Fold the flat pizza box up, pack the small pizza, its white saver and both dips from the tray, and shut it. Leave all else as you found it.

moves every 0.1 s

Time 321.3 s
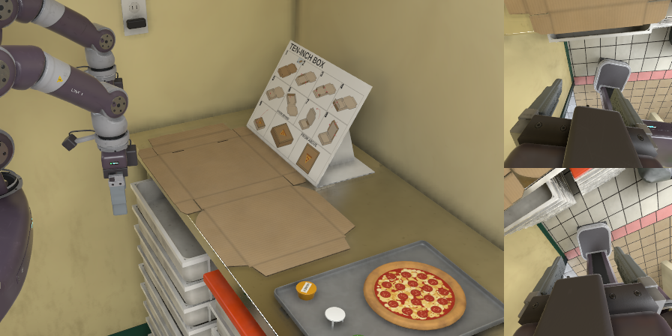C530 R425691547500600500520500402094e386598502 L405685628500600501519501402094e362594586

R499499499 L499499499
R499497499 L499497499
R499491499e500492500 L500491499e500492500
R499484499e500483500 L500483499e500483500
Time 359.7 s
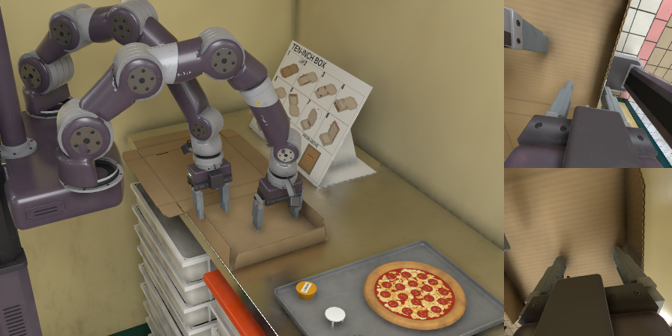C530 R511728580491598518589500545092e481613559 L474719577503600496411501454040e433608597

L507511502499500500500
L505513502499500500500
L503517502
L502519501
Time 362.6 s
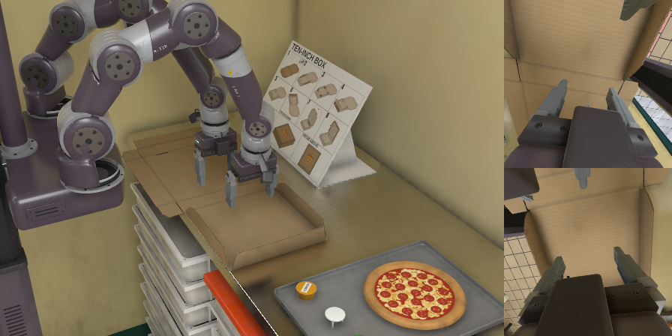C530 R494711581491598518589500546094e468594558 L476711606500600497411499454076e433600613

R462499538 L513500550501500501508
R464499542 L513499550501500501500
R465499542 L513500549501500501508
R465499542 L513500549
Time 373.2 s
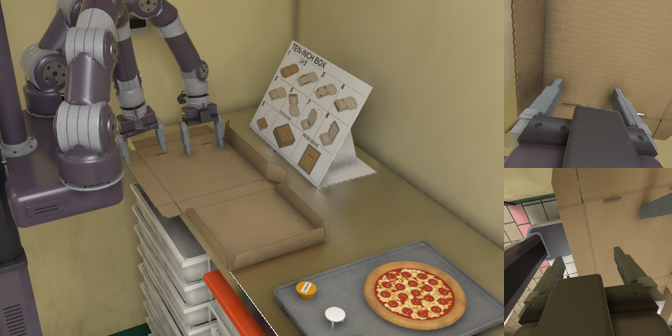C530 R424714640510599511588486545094e417595602 L463726674509598481411500455094e426612663

L500507499
hold
hold
hold
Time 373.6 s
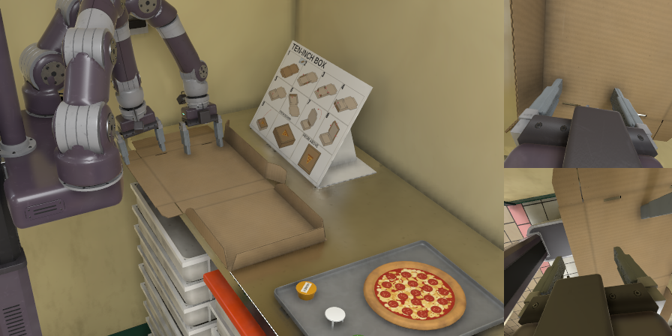C530 R424714640510599511588486545094e417595602 L463726674510598482411501455093e426613663

hold
R498518502
R496535505500501500500
R498535504
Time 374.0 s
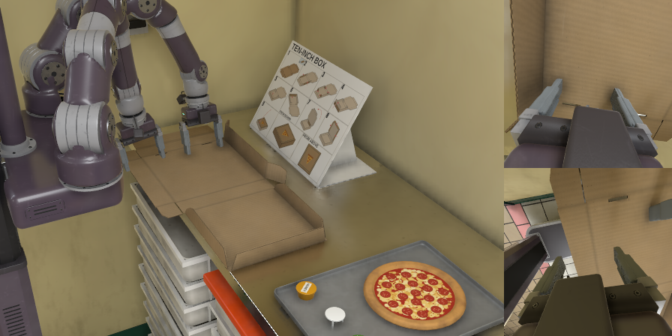C530 R423722641510599511588486545094e416602606 L463726674510598482411501455093e426613663

R502526502
R509514504
R514503507
R511494505
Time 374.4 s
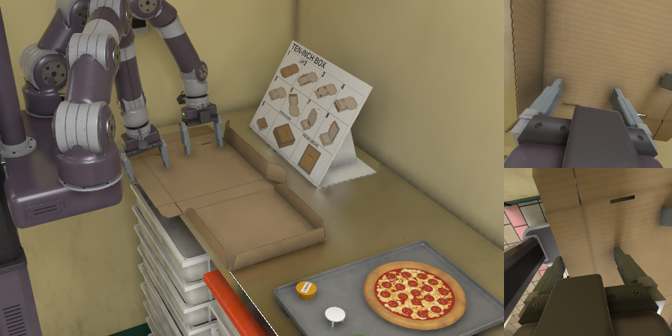C530 R425729643510599511589486544094e418608610 L463726674510598482411501455093e426613663

R506488502 L499507498
R506484503
R508483505
R512482507500500501500
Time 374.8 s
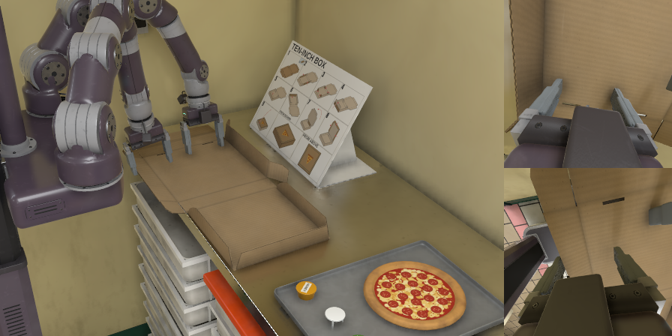C530 R427724643510599510588487545094e420604608 L463726675510598482411501454093e427613663

R515484508500501503500
R516488509499501504500
R516491509499501503481
R515494508500501502500
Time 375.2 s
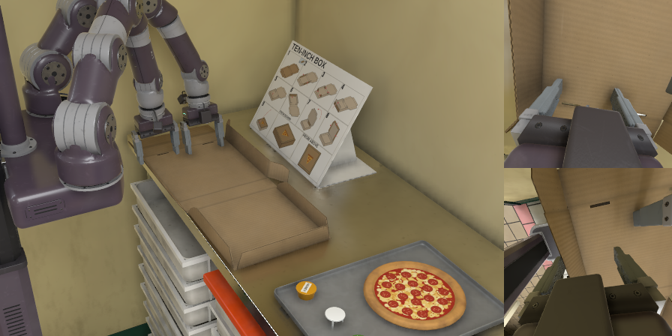C530 R432718646503600507589495545086e425601606 L463726675510598483411501454093e427613663

R514498508500501502471
R512502506499501502500
R511505505500500501482
R509509505500500501500
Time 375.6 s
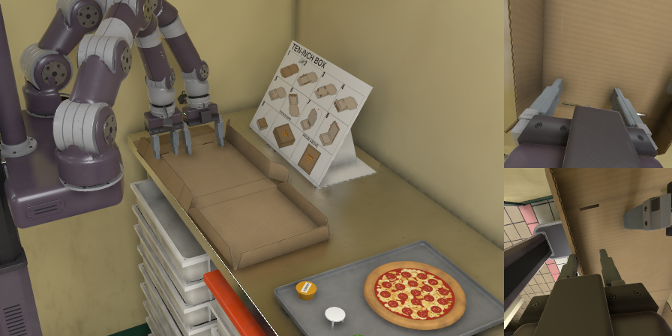C530 R437718649498600505589499545041e430604607 L463726675510598483411501454093e426613663

R507510504
R504508502
hold
hold
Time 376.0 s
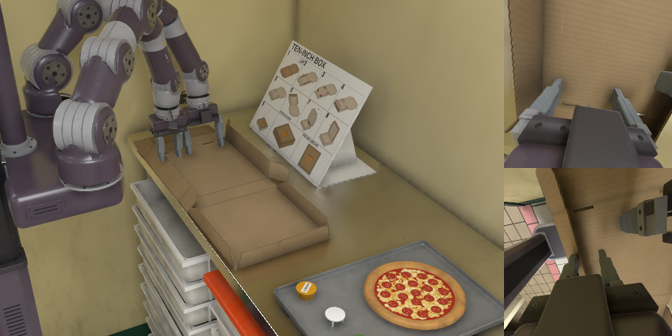C530 R439721650498600505589500545040e431607608 L463726675510598483411501454093e427613663

hold
R503504501500500500500
R506505502
R507506503
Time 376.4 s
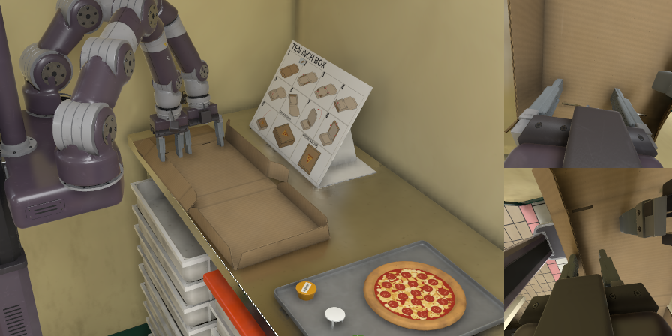C530 R440721650497600504589501545041e432608609 L463726675510598483411501454093e427613663

R507508503
R507510503
R507512503
R506514502
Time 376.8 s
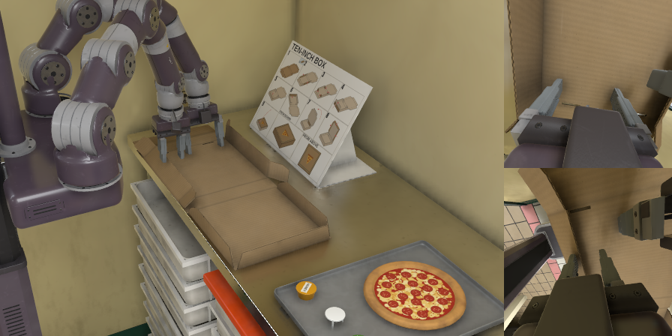C530 R440722651495600503590503545042e433609609 L463726675510598483411501454093e427613663

R505516502
R504517501
R503519501
hold
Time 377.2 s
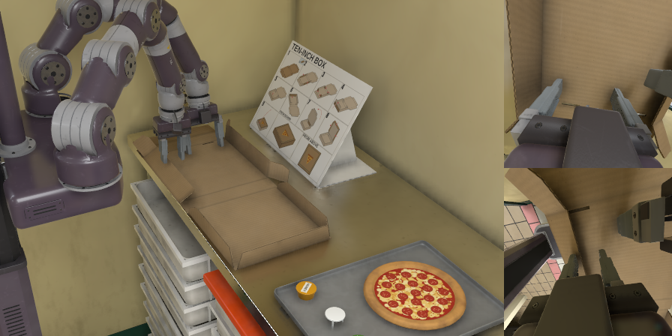C530 R441723651495600503589503545041e433610610 L463726675510598483411501454093e427613663

R501500501500500500500 L501501501500500500500
hold
hold
hold
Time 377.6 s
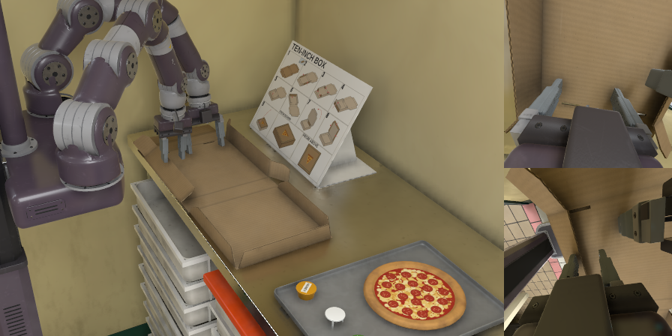C530 R441723651494600501589505544040e434610610 L464726675510598483411501454094e427613663

hold
R503504501501500499460 L499503499
R505505502 L499505498
R506507503 L499507498
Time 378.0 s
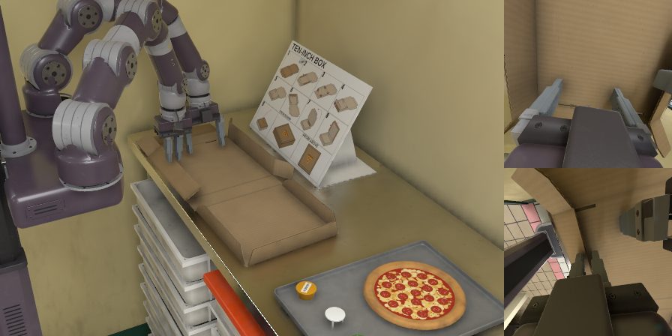C530 R441723651494600502589504545008e434610610 L464726676510598483411502454093e427613663

R506510504 L497508497
R506510504 L498508497
R507511504
L498508497
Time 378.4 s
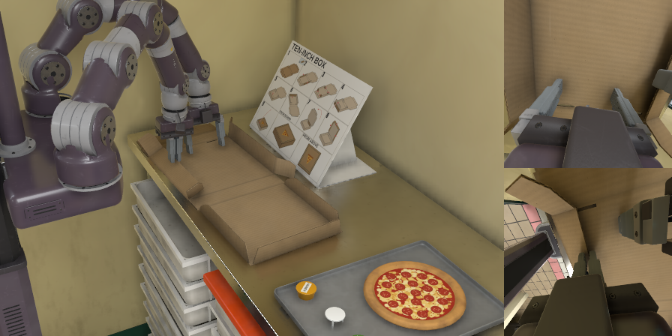C530 R442724652493600501589505545008e435612610 L464726676510598484411501455093e427614663

hold
hold
hold
hold
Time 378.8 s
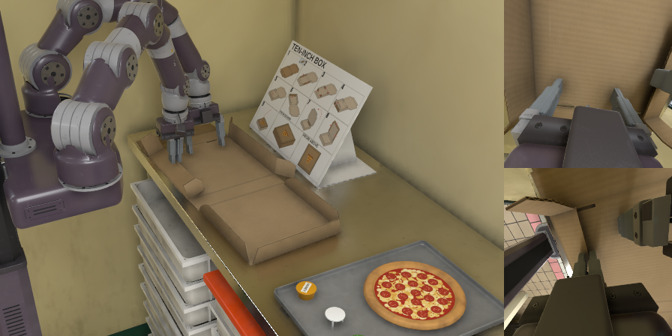C530 R442725652493600501589505545008e435613610 L464726676510598483411501455093e427614663

hold
R504508502
R504509502
R503511502
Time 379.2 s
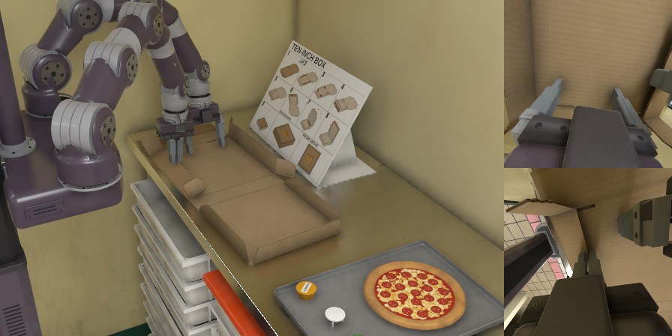C530 R442725652494600501589505545008e435613610 L464726676510598483411501455093e427614663

R503513502
R503514502
R502516501
hold
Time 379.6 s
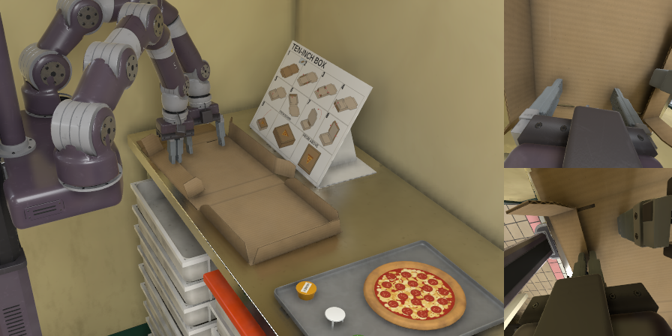C530 R442725652494600502589505545008e435613611 L464726676510598484411501455093e427614663

R501501501500500500510 L501501501500500500500
hold
L502501501
R500503500501500499491
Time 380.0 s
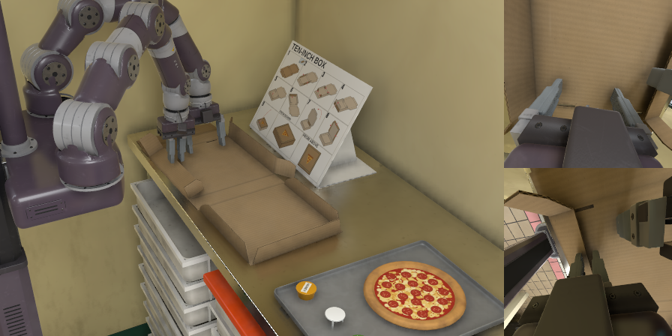C530 R443724652494600501589505545018e435612610 L464726676509598484411501455094e427613663

hold
hold
hold
R500505499500500500508 L500504499
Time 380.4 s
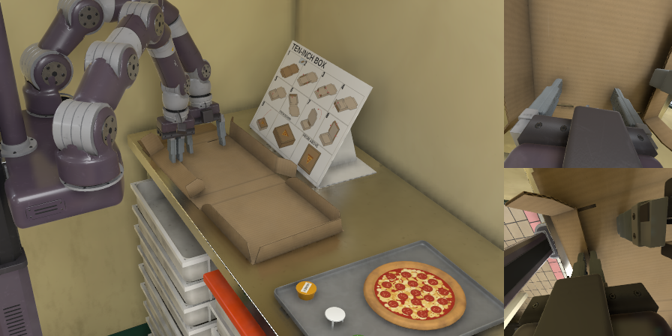C530 R443724652494600501589505545010e435612610 L464726676509598484411501455094e427613663

R499506499 L500506499
R497506497500501500500 L499507498
R496506496 L498507496500501500500
R494505494500502500500 L496507494500502500500
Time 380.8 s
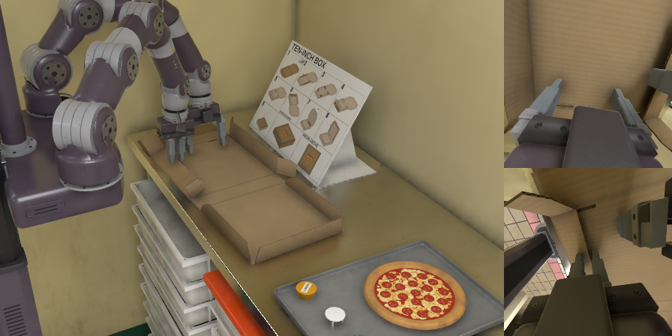C530 R443725652494600501590505544018e435613611 L464726676509598484411501455094e427613663

R492505492 L493507490499503500500
R491505492500502500500 L491507488499503500500
R490504491500503500500 L491507487499503500500
R493504493 L493507490
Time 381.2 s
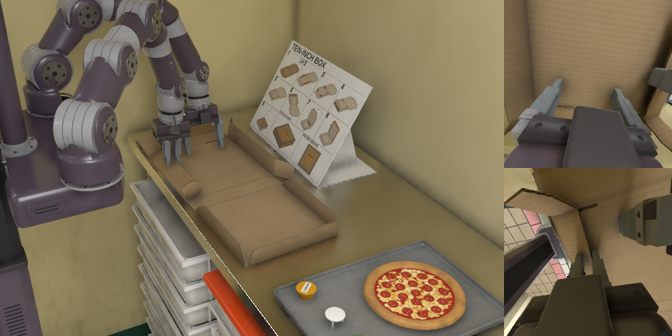C530 R440725650494600502591504542018e433611610 L463726674509598484409501458093e427612662

R495503495 L495507493
R495496496501498499500
R492489494503495497500 L497508494
R488486492
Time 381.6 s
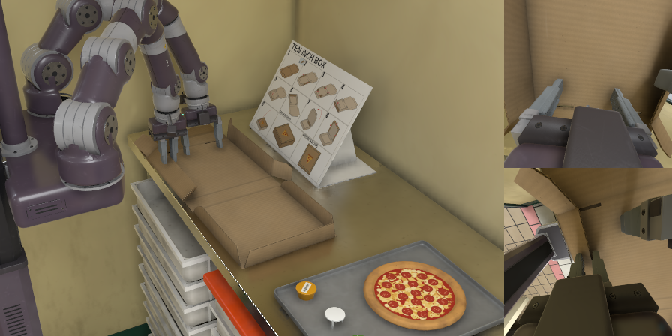C530 R438723649496600504590502543018e431607608 L462726673508598484409501459093e427612661

R484488490501499499500
R482492489
R481494489 L496509494
R484486492
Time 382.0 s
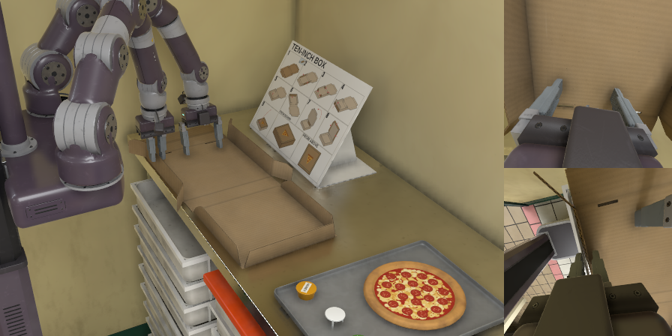C530 R431719645498600506590499544018e426601606 L462726673508598484409501459093e427612661

R490477490499500500494
R500482474
R509493456499500500495
R513499447498500499500
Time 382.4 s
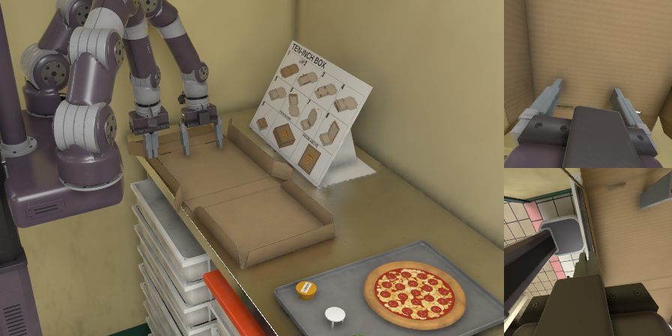C530 R430712634498600505590499544004e425593599 L462726673508598484409501459093e427612661

R513500446497500499495
R513500446
R513500446498500499500
R513500445497500499500
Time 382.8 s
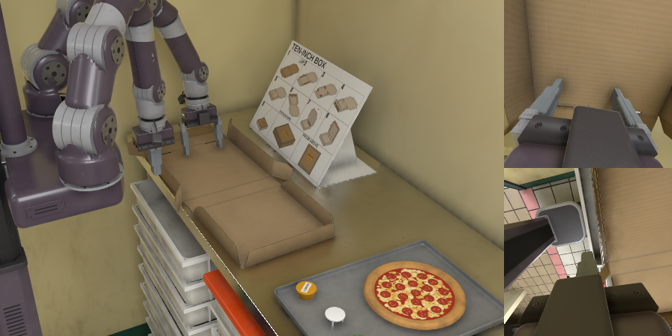C530 R436712610499600503590499544000e431588591 L462726673508598484409501459093e427612661

R511500449
R507500468
hold
hold
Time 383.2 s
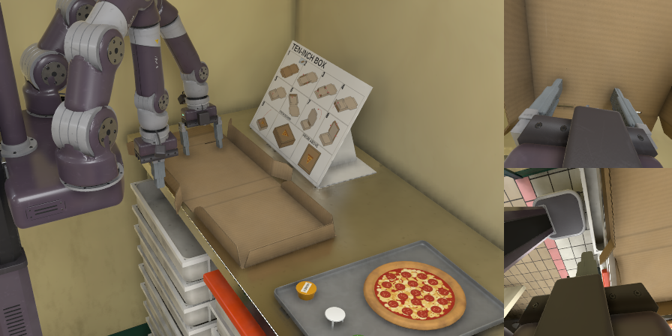C530 R439712597500600501590499544000e435586586 L462726673508598485409501459093e427612661

hold
hold
hold
R500500498
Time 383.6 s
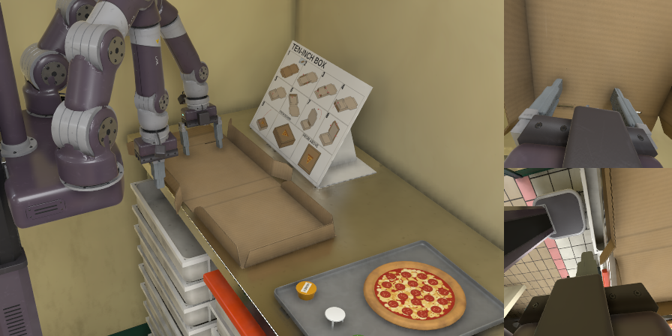C530 R439712597500600500590500544000e435586586 L462726673508598484409501459093e427612661

hold
hold
hold
R510514499500498500500
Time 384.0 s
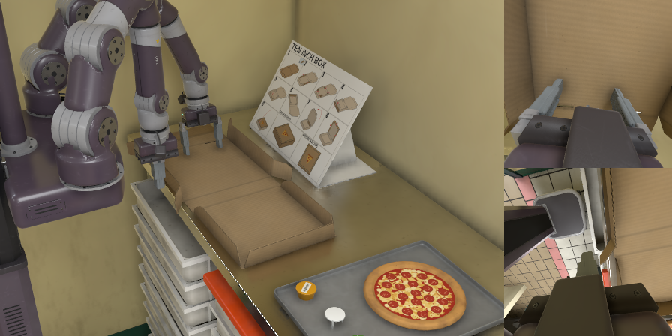C530 R439712596500600500590500544000e435586586 L462726673508598484409501459093e427612661

R520527498500497500500
R524521494500498500500
R524508490500499500512
R523502494
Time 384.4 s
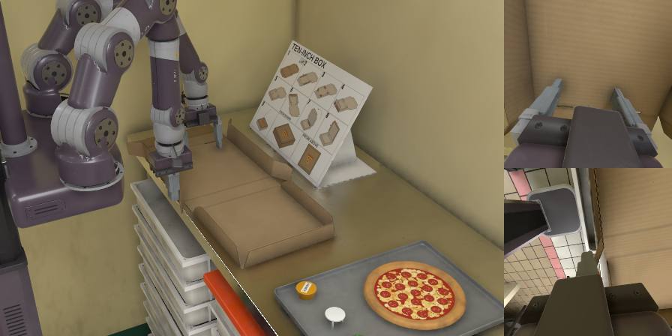C530 R449720594500600500588500547000e445594588 L462726673508598484409501459094e427612661

R521501503500500500540
R517501511500500500531
R511501515501500500511
R500501520
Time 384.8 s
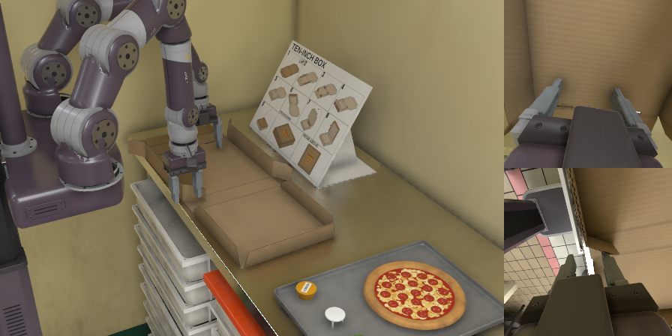C530 R456721598500600500588500548050e449595588 L462726673508598484409501459094e427612661

R492502525500500499493
R490501529
R491500530501500500487
R489500517
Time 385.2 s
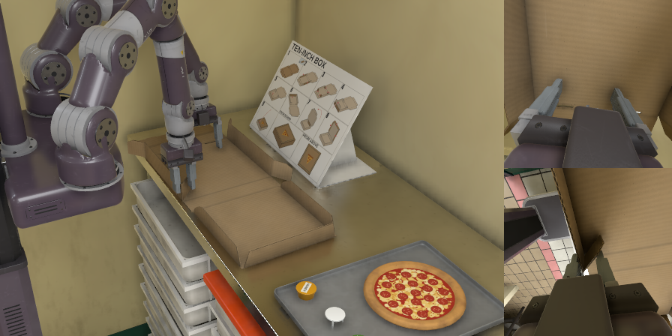C530 R452722610500600500588500547030e444597594 L462726673508598484409501459094e427612661

R489499503
R492500497500500500500
R497500498
hold
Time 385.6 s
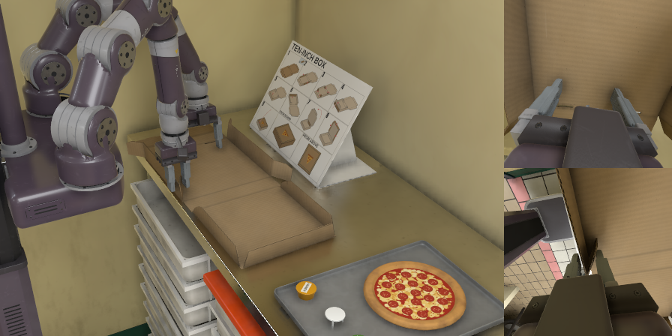C530 R449722611500600500588500547030e442597595 L462726673508598484409501459094e427612661

R500499499500500500481
hold
Re505499506
hold
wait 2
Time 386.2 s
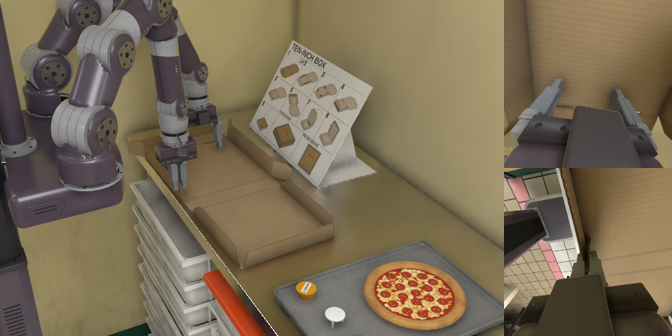C530 R449722611500600500588500547011e441597595 L462726673508598484409501459094e427612661

hold
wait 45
R501500500500500500531
R505499501
R509498502500500500540
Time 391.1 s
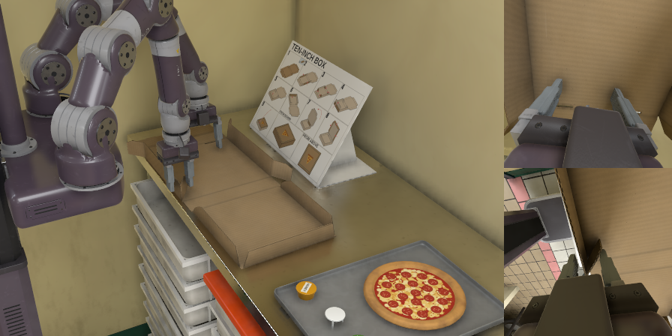C530 R451721611500600500588500547057e442597595 L462726673508598484409501459094e427612661

R514495502500500500531
R516490501
R510477500
R507467500500500500483
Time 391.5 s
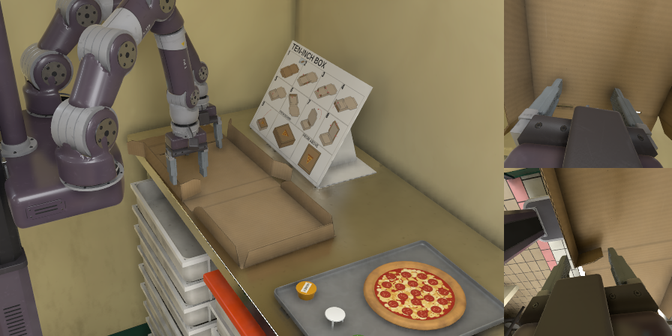C530 R456716612500600500588500547073e444593591 L462726673508598484409501459094e427612661

R521477506501500500500
R540492515501500499471
R548500518501500498500
R549501519501500497482
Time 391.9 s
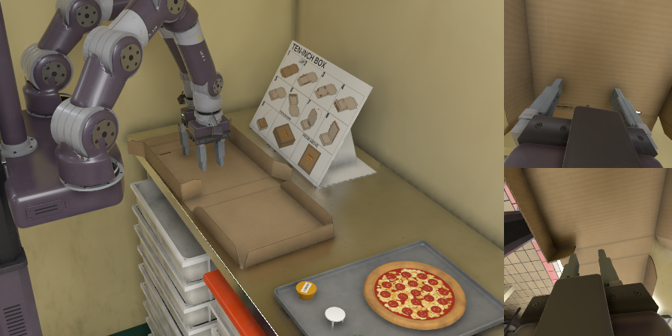C530 R473710618501600502588498547024e449593588 L462726673508598484409501459094e427612661

R549501519502500496500
R550501519502500496486
R549500519502500496500
R550500519502500496495
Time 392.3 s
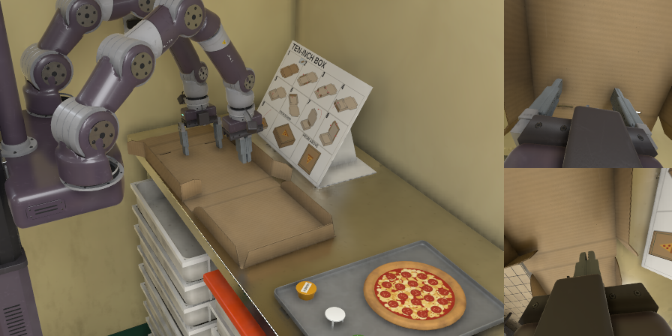C530 R495710627506600504588493547000e459601589 L462726673508598484409501459094e427612661

R549501519502500496500
R550501519502500496500
R549501519501501496500
R546501518501501496500
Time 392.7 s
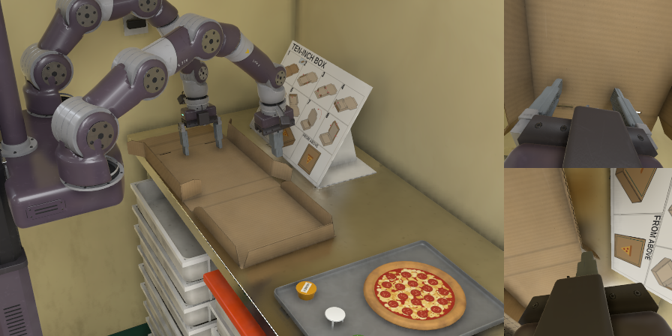C530 R517711636510599505588489547000e468615592 L462726673508598484409501459094e427612661

R528500511
hold
hold
R500499500
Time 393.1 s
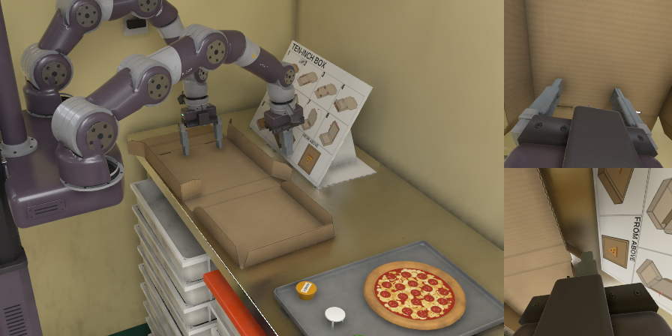C530 R521711638512599506587487547000e470621592 L462726673508598484409501459094e427612661

R500503500
R500517501
R500529499500500501500
R498523489499500503500
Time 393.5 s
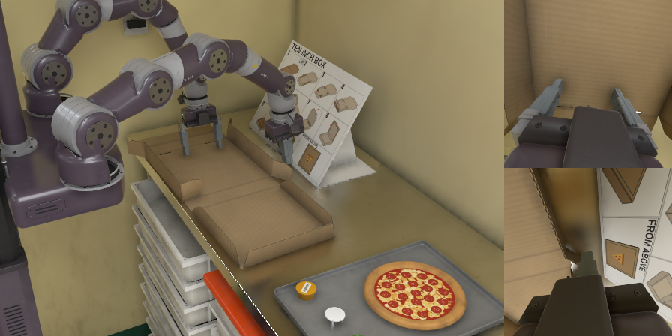C530 R521719637510599505588489547000e471626593 L462726673508598484409501459094e427612661

R496510478498500504512
R490502477497500506500
R484501483496500507531
R482501491497500505500
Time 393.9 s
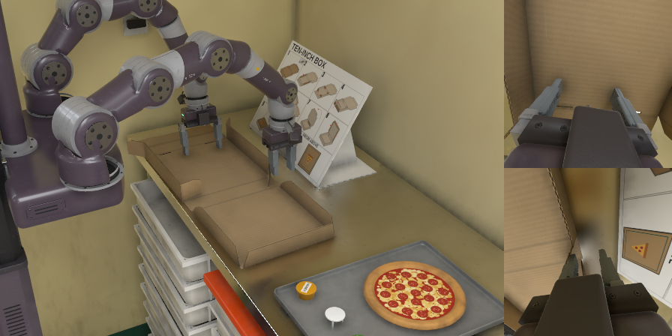C530 R517720629503600501588497547041e473624591 L462727673508598484409501459094e427612661

R481502499499500503509
R482502511
R483502521499500501493
R482501525
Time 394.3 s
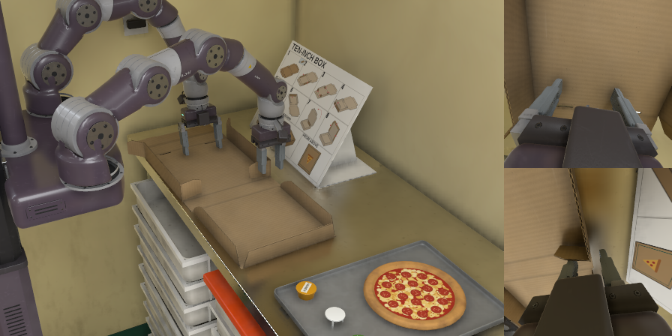C530 R509722635500600500588500547043e470624594 L462727673508598484409501459094e427612661

R481500524500500500487
R491499518
R503500511
R505501504
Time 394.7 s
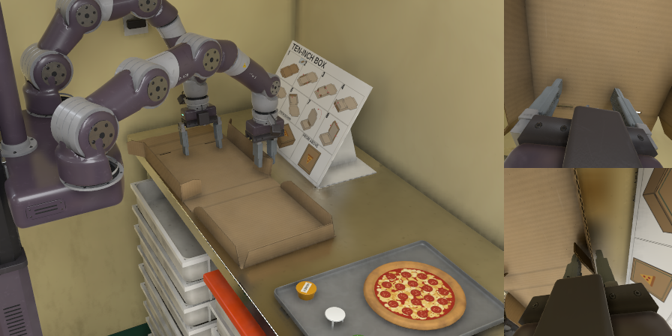C530 R506722642500600499588500547030e467628598 L462726673508598484409501459094e427612661

hold
R501499499
R500499499500500500481
hold
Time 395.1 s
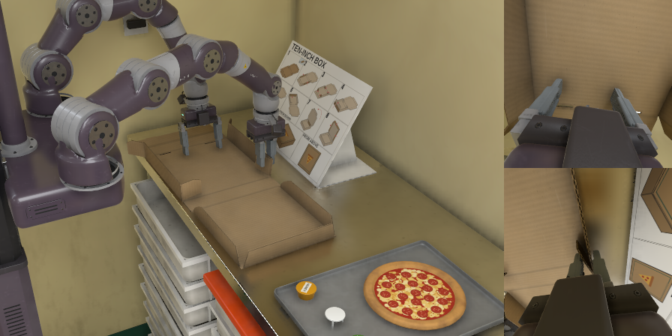C530 R506722642500600500588500547011e467628598 L462726673508598484409501459094e427612661

hold
R500500500
hold
hold
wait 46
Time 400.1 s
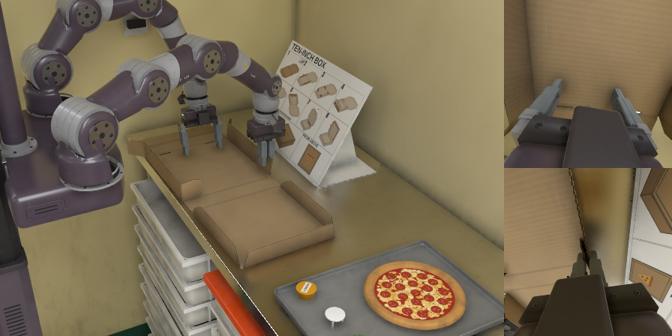C530 R506722642500600500588500547011e467628598 L462726673508598484409501459094e427612661

R499499499501500500531 L498505496499500499474
R496499496 L499489497501500499500
R492497492500500500540 L503471502503499499461
R489493489500500500532 L511461512505498498500
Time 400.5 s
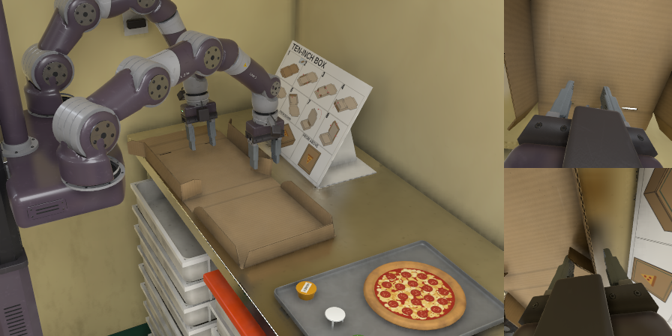C530 R505721641500600500588500547066e466625597 L462721673509599486409502458040e425607659

R488489487 L518466520506498498473
R493476490 L525479528506497499500
R496467495500500500505 L529491534506497499487
R486477500501500501500 L531497536507498499500
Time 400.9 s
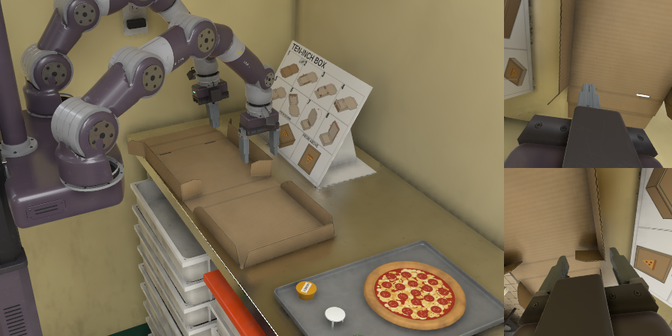C530 R502712637500600501588499547079e464614595 L472711685511599495411508455000e426605660

R473492503502500502506 L531498536507498499500
R467499503503500502500 L531498535507498499500
R465500503505500503506 L528498532506498499500
R466501503506500503500 L517499518
